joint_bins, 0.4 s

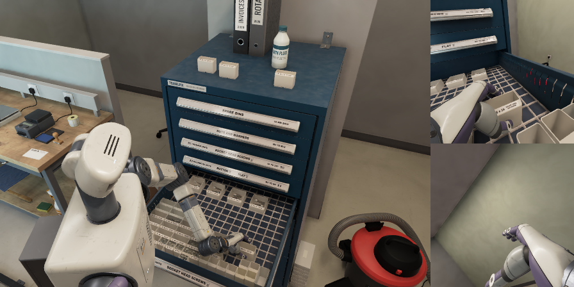R joints 50 98 41 105 103 -80 97, 244 -395 1001, 71 71 -6, 70 -67 25, 96, tips 15 -12 123, 21 106 124, 4 106 125, -13 107 122, -28 104 102. L joints 24 46 -83 92 -27 -72 158, 471 292 55, 54 -12 -83, -53 -82 -22, 37, tips 15 -19 124, 22 -71 125, 5 -69 125, -12 -67 121, -28 -90 109. Torso joints 870. Base. Camera 294 -518 1277, 5 80 -60, 100 -7 -2

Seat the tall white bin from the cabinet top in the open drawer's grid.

128 128 128 128 128 128 128 255 128 128 128 128 128 128 128 128 128 128 128 128 128 128 128 128 128 128 128 128 128 128 58 128 128 128 128 128 128 128 128 128 128 128 128 128 128 128 128 128 128 128
